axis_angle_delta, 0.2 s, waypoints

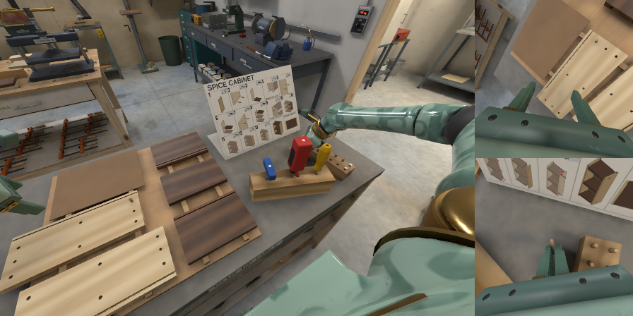R 485 -521 909, 44 25 -86, 53 -85 2, 6. L 549 251 1063, 38 0 -93, -84 -41 -34, 70. Base. Head -30 45. Camera 127 -41 1404, 61 -35 -71, -50 -87 0

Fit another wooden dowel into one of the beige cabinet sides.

right position: 3.1 2.9 2.2; rotation: -0.47 -0.39 0.79 9.5; gripper: 0.0
left position: 0.0 0.0 0.0
base: 0.0 0.0 0.0
head: 0.2 0.0
